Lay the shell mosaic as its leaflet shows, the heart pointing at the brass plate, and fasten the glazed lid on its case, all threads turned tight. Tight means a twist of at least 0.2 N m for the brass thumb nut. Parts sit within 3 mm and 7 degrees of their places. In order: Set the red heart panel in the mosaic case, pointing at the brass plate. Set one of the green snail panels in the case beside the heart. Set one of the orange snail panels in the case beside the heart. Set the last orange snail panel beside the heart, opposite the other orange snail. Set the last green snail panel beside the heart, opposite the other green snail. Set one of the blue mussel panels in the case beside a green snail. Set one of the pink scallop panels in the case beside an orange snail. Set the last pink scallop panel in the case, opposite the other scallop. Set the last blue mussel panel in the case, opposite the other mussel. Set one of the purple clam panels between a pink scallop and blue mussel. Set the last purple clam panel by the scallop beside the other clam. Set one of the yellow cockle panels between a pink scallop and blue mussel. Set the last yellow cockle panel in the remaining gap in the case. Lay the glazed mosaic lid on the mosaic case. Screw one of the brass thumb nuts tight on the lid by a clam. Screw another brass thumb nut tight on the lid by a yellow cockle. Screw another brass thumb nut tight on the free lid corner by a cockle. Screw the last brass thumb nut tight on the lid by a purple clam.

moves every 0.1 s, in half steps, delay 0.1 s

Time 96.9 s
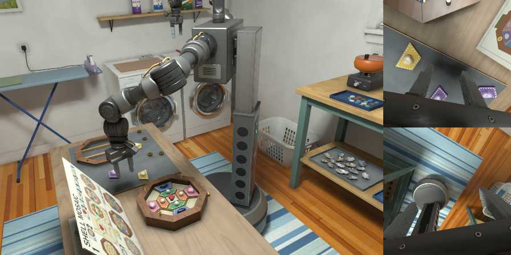C527 R472577753500600500536500593110e532508767 L422668485500600501426501433048e474569484

L371506496500484500500e374504565
L379504492497484500500e377506578
L390504487497484500500
L432516474497486500500
L469526461498488501500
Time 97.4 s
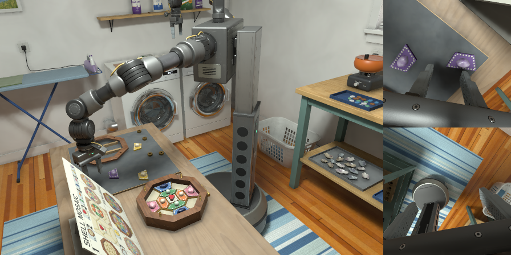C527 R472577753500600500536500593110e532507768 L390669484501600501437501423048e442572503

L499526459
L508520469
L507510483498498501500
hold
hold
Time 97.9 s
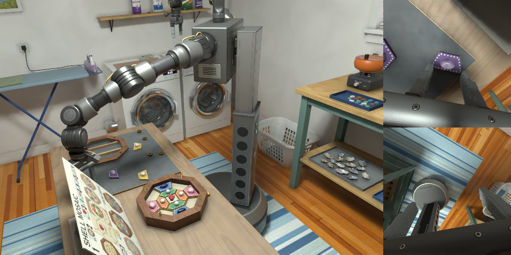C527 R472577752500600500536500593110e532507768 L387674477500600501441500419048e436579511

hold
L500516500
L502530499
L500540500
L499542498500502500500
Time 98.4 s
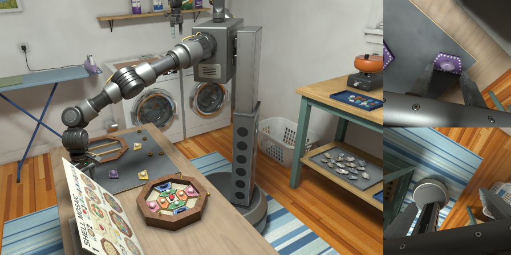C527 R472577753500600500536500593110e532507768 L387676477500600500442500419048e435581511

L497536500
L499524498
L500512500
L499506498
hold
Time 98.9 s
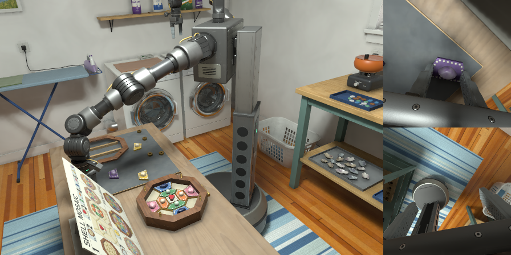C527 R472577753500600500536500593110e532507768 L387683477500600500441500419048e434588515

hold
hold
L500502500500500500460
L500502500500500500460
L500502500500500500460
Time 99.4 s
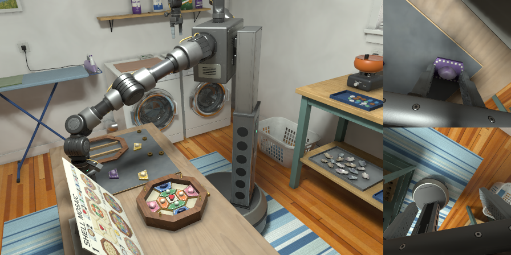C527 R472577753500600500536500593110e532507768 L387683477500600500441500419037e434589515

L500502500500500500467
hold
L499502498
hold
hold
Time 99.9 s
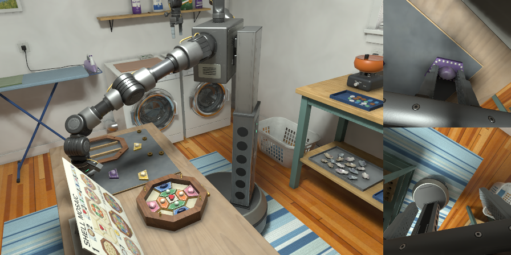C527 R472577753500600500536500593110e532507768 L387683477500600500441500419031e434589515

L500484500
L500460500
L495430507500510500500
L497418518500522500500
L521440540502534499500
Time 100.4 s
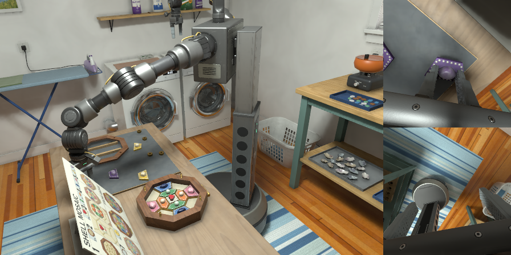C527 R472577753500600500536500593110e532507768 L386673478500600500437500422031e435581511

L551472556502540499500
L587490548500542500500
L613494529500542500500
L627496509502542499500
L629494496502542499500
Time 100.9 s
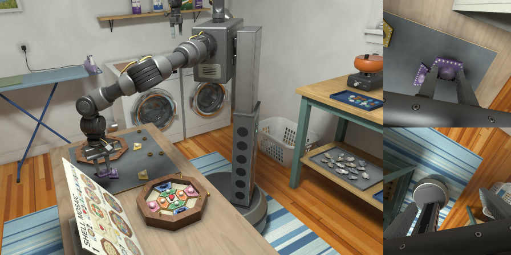C527 R472577753500600500536500593110e532507768 L405666488500600499414499449031e456569492

L630494488502542499500
L627492485502542499500e632506462
L627492482502542499500e632506472
L629494480502542499500e633500482
L627498482502540499500e625490491
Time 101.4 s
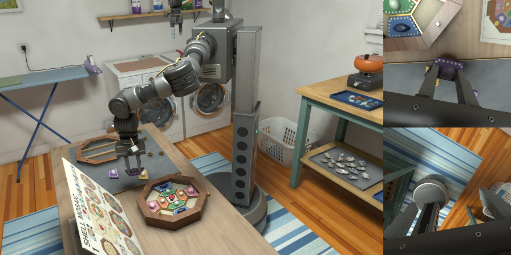C527 R472577753500600500536500593110e532507768 L435664484500600500402500481031e489569480

L627504485500540500500e625488500
L619510487500540500500e612486506
L613518489500538500500e604490513
L596520491500532500500
L577520491500524500500
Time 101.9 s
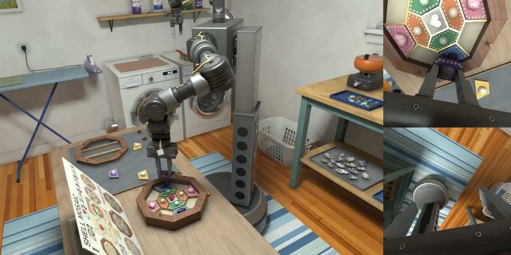C527 R472577753500600500536500593110e532507768 L469665480500600500402500519031e519567480

L553514494502516499500
L534510497502508499500
L516504500500504500500
hold
hold
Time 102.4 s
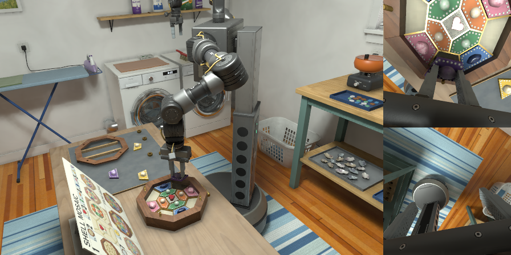C527 R472577753500600500536500593110e532507768 L479667479500600500404500530031e530566483

hold
L500522500
L501540502
L501548504503500500500e494530500
L501546504
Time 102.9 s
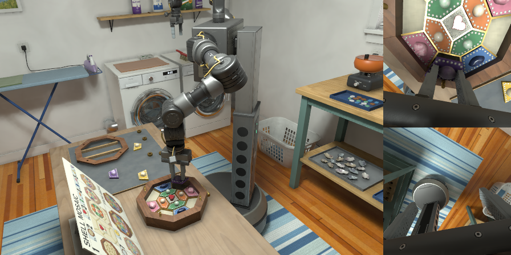C527 R472577753500600500536500593110e532507768 L479672479500600501404500529031e529568482

L500538503
L500526503
L500518503
L501514502
L500510500
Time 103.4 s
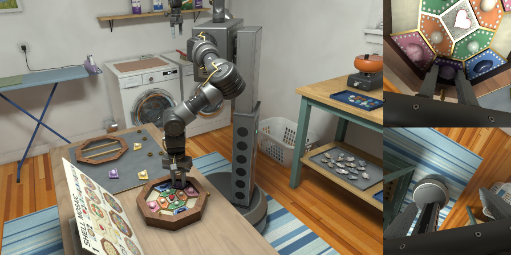C527 R472577753500600500536500593110e532507768 L479679480500600502404500530031e528574482

hold
hold
L502502499500500500510
L502502499500498500508
hold
hold
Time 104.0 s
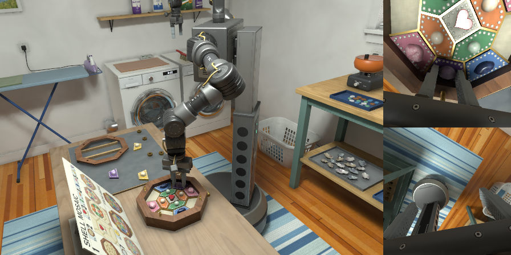C527 R472577753500600500536500593110e532507768 L479680480500600502404500529031e527574482

hold
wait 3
L500482500
L498456501500502500509
L493426504500512500500e514450501
L477414510500524500500
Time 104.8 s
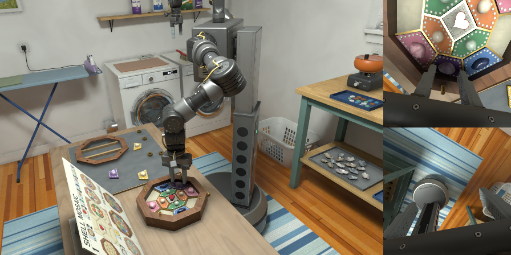C527 R472577753500600500536500593110e532507768 L479674480500600501405500530040e528571482

L438442523500532500500
L398484538500538500500
L372510545500542500500e379514480
L372518545500540500500
L372518545500540500500
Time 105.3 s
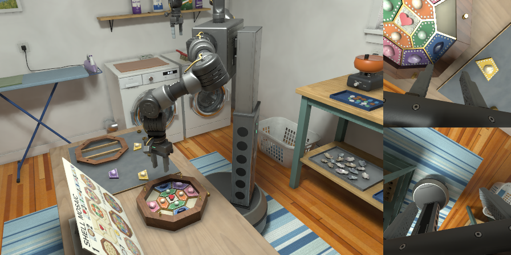C527 R472577753500600500536500593110e532508768 L458665488500600501419500558048e513565479

L376516547498540501500
L376518547498540501500
L376520547498540501500
L379522544500538500500
L385522542500536500500
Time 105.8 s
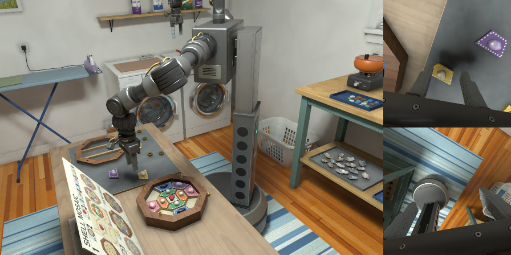C527 R472577753500600500536500593110e532508767 L426669500500600500444500583048e478568483

L404520533498532501500e408508541
L422516529498526501500e424502537
L446512520498516501500e448498529
L464508513498508501500
L483506504
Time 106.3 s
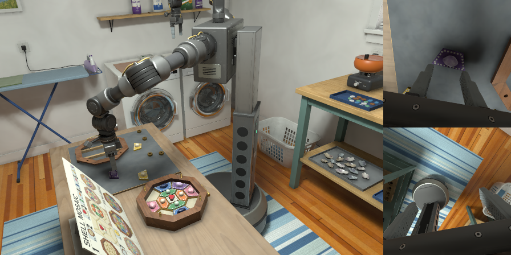C527 R472577753500600500536500593110e532507768 L406673508501600500463500593048e454570494

L494502502501502502500
L502502499
L502502499500500500500
hold
hold
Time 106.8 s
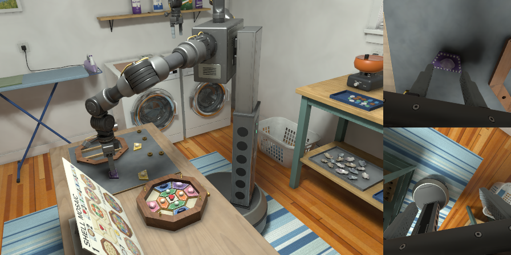C527 R472577753500600500536500593110e532507768 L404674508500600500465500594048e452570495

L500516500
L500530500
L502540499
L500540500
L500534500
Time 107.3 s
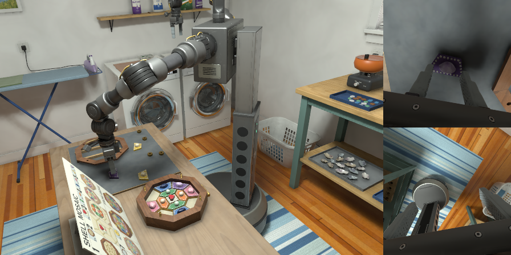C527 R472577753500600500536500593110e532507768 L404678508500600500465500594048e450572496

L500524500
L500514500
hold
hold
L500502500500500500460
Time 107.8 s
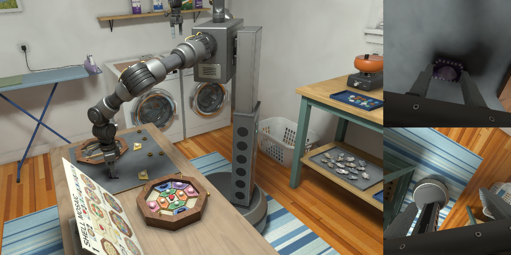C527 R472577753500600500536500593110e532507768 L404683508500600500465500594048e449574498

L500502500500500500460
L500502500500500500460
L500502500500500500467
hold
hold
L500482500
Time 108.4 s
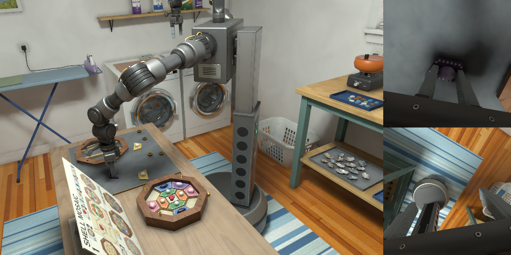C527 R472577753500600500536500593110e532507768 L404683508500600500465500594032e449574498

L502460499
L509432495500506500500
L524418487500512500500
L556436467500518500500
L589466446500520500500
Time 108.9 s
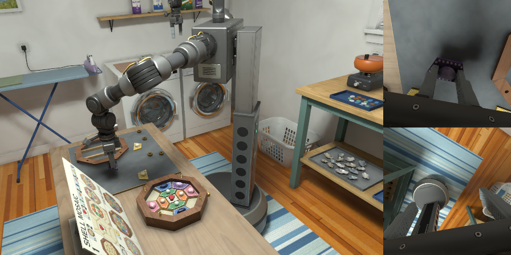C527 R472577753500600500536500593110e532507768 L407669506499600500470500595032e456570493

L608486435502522499500
L612492434502522499500e622500460
L611494435500522500500e626502467
L611496438500522500500e622498476
L609496437499522498500e616488487
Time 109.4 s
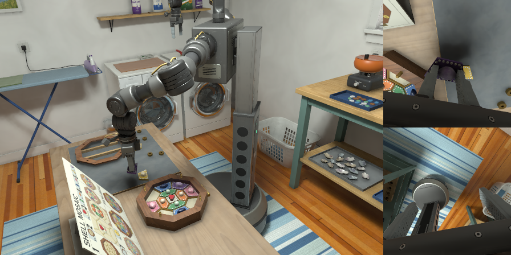C527 R472577753500600500536500593110e532507768 L434665490499600500490500599032e484569481

L611494435499522498500e613488492
L609494434500522500500e609482500
L609496434502522499500e603478503
L609500434500522500500e596478509
L608506435500520500500e586482513
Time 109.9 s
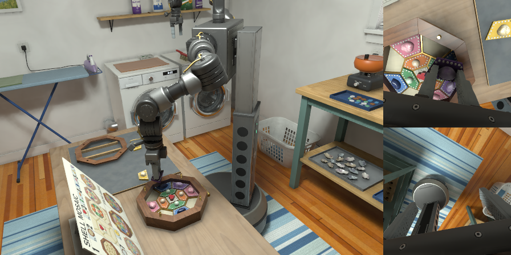C527 R472577753500600500536500593110e532508767 L462663473500600500510500600032e512565479

L603512439500520500500e573480513
L597520444499520498500e557488514
L584520450499516498500
L566518461500512500500
L546512471500508500500
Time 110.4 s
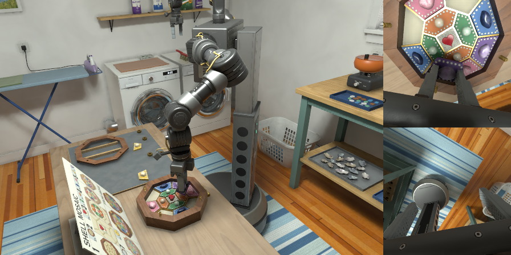C527 R472577753500600500536500593110e532508767 L486666458500600500526500597032e529563482

L530510482500506500500
L513504491
hold
hold
hold
L501520502
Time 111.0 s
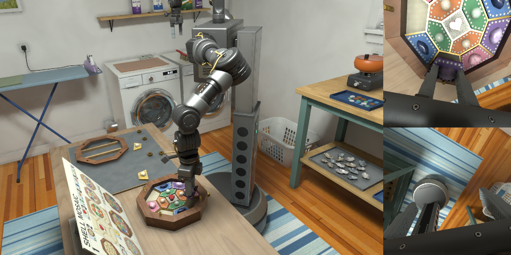C527 R472577753500600500536500593110e532508767 L492667454500600500529500596032e532562483

L503538500499500498500
L503550500e495532497
L503548497
L504538499
L504526499
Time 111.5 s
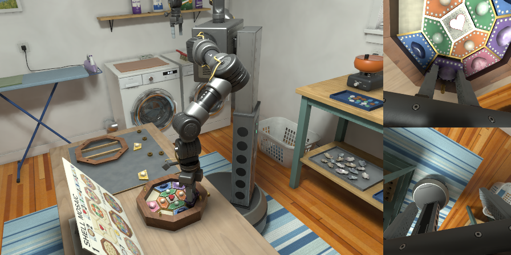C527 R472577753500600500536500593110e532507767 L492676454501600500529500596032e530568483

L503518500
L500516500
L500510500
hold
hold
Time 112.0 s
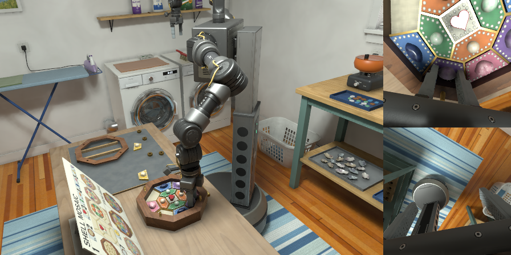C527 R472577753500600500536500593110e532508768 L493680454501600500529500596032e529571483

hold
L500502500500500500510
L500502500500500500508
hold
hold
hold
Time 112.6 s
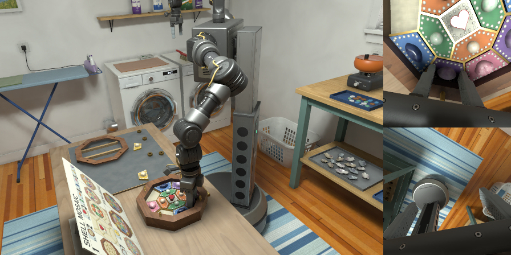C527 R472577753500600500536500593110e532508767 L493680454501600500529500596042e529571483

hold
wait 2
L500482500
L500458500500498500503
L497428508500496500500e521444506
L487414522500494500500e524442509
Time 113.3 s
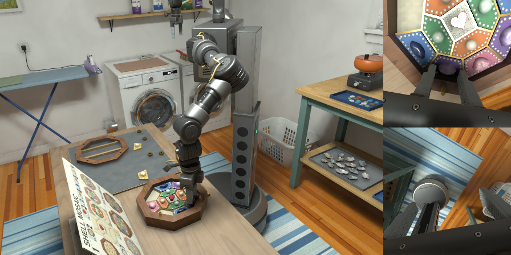C527 R472577753500600500536500593110e532508767 L493676454501600499529500596040e530568483

L464436556500492500500
L442472588500490500500
L426496607500488500500
L424508611501488502500e464516489
L427512611503488500500e448524487
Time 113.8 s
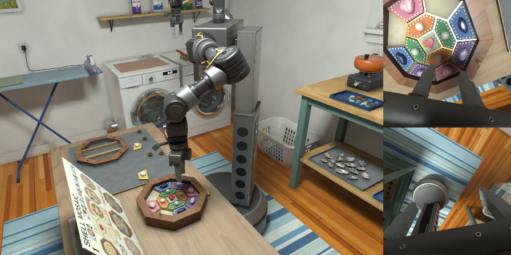C527 R472577753500600500536500593110e532508767 L483663470501600499521501598043e531560483

L427512611503488500500e433522484
L427510611500488500500e415518481
L427508611500488500500e402514485
L426510613501488502500e387516492
L427512611503488500500e372512500
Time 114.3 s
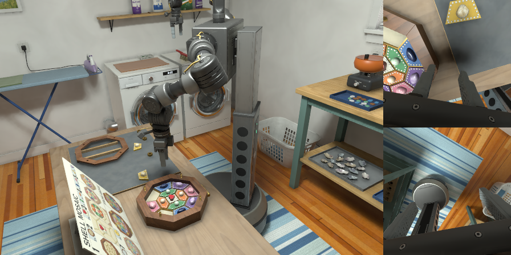C527 R472577753500600500536500593110e532507768 L462665502500600499509501600043e512566479

L427510608500488500500e359510509
L427510611500488500500
L427510608500488500500
L429510610503488500500
L429512610501488502500
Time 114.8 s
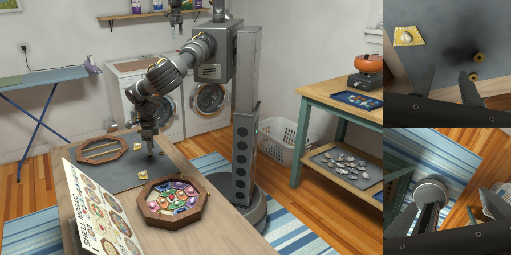C527 R472577753500600500536500593110e532508767 L446667528500600499500501600043e474569484

L429514610500488500500
L430518606500490500500e371504586
L434520600500490500500e389502586
L443518584501492502500e417502578
L457516569501492502500
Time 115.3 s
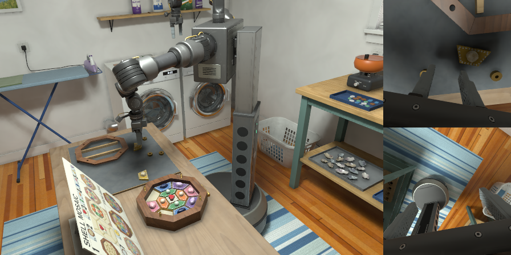C527 R472577753500600500536500593110e532507767 L426671558500600499489501599043e439571505

L470512548
L479508531
L489506515
L497504505500500500500
hold
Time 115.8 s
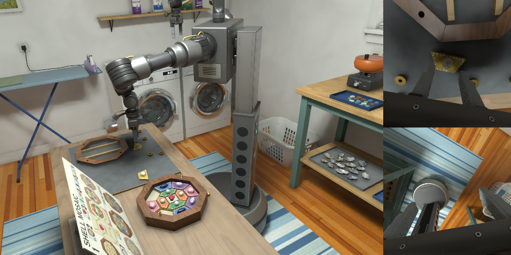C527 R472577753500600500536500593110e532507768 L421673567500600500486500599043e429573517

hold
L500516500
L500530500
L499540498
L499542498
